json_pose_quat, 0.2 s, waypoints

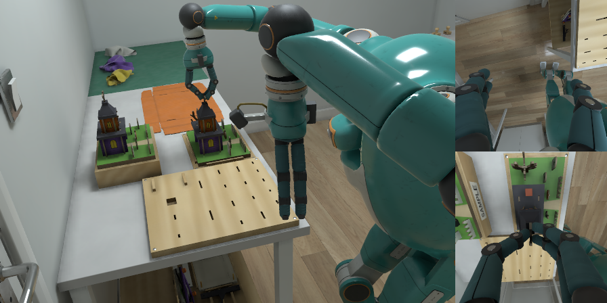R 510 -331 191, -4 0 -100, -96 -27 4, 1, tips 0 -10 145, 12 8 146, -12 8 147. L 329 308 272, 0 0 -100, 0 -100 0, 126, tips 0 75 145, 12 -74 147, -12 -74 147. Base. Camera 392 857 631, 4 -88 -48, -100 -1 -7
{"right": {"position": [0.510, -0.331, 0.191], "rotation": [0.014, 0.797, -0.603, -0.016], "gripper": 0.001, "thumb": [0.000, -0.010, 0.145], "index": [0.012, 0.008, 0.146], "middle": [-0.012, 0.008, 0.147]}, "left": {"position": [0.329, 0.308, 0.272], "rotation": [0.001, 1.000, 0.000, 0.001], "gripper": 0.126, "thumb": [0.000, 0.075, 0.145], "index": [0.012, -0.074, 0.147], "middle": [-0.012, -0.074, 0.147]}, "base": [0.000, 0.000, 0.000]}

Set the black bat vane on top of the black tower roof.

{"right": {"position": [0.510, -0.332, 0.191], "rotation": [0.014, 0.796, -0.605, -0.016], "gripper": 0.013, "thumb": [0.000, -0.016, 0.145], "index": [0.012, 0.014, 0.146], "middle": [-0.012, 0.015, 0.147]}, "left": {"position": [0.329, 0.309, 0.273], "rotation": [0.000, 1.000, 0.000, 0.000]}}
